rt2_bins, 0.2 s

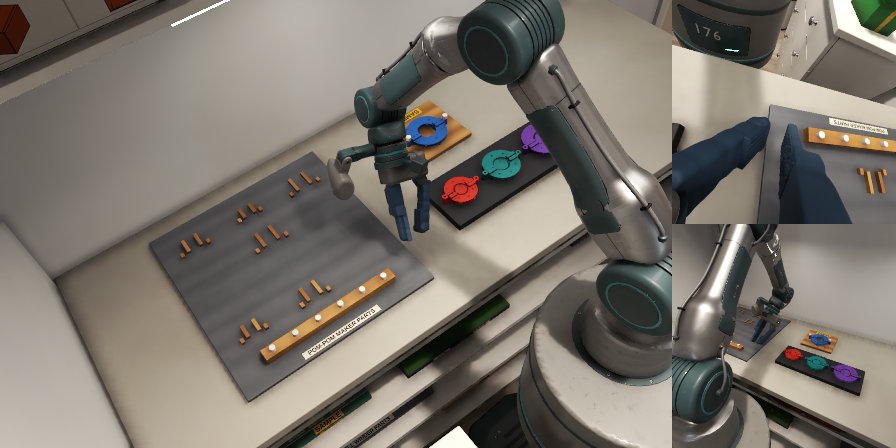R 431 125 76, -60 27 -75, 23 96 16, 18. Base. Camera -142 602 1074, 54 -31 -78, -60 -79 -11

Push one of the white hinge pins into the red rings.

0 124 146 129 137 144 60 205 128 128 128
